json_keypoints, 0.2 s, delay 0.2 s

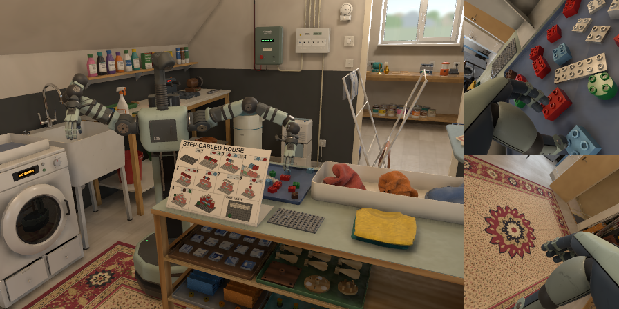R 435 -355 291, 0 0 -100, 100 0 0, 81, tips 13 -10 103, 18 89 104, 3 90 105, -11 90 102. L 397 627 57, -1 0 -100, -93 37 1, 44, tips 12 -11 105, 20 -67 105, 5 -67 105, -8 -34 55. Base. Camera 2085 174 701, -94 10 -31, 11 99 -2
{"right": {"points": [435.3, -355.2, 410.9, 384.8, -355.4, 291.0, 485.4, -355.3, 290.8], "thumb": [12.6, -10.4, 103.3], "index": [17.7, 89.0, 104.3], "middle": [3.3, 89.6, 105.3], "ring": [-10.5, 89.9, 102.2]}, "left": {"points": [397.7, 627.3, 177.1, 367.2, 638.9, 57.3, 426.5, 615.2, 56.9], "thumb": [12.4, -10.9, 104.6], "index": [20.5, -67.4, 105.4], "middle": [5.1, -67.2, 104.9], "ring": [-8.3, -33.9, 55.3]}, "base": [0.0, 0.0, 0.000]}

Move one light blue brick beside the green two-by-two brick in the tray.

{"right": {"points": [435.5, -354.7, 411.0, 385.1, -354.8, 291.1, 485.7, -354.8, 291.0]}, "left": {"points": [368.9, 641.4, 173.6, 337.4, 650.8, 53.9, 398.4, 630.8, 53.4], "thumb": [12.2, -11.0, 104.6], "index": [20.5, -67.6, 105.4], "middle": [5.1, -67.2, 104.8], "ring": [-8.4, -33.9, 55.4]}, "base": [0.2, 0.0, -0.001]}
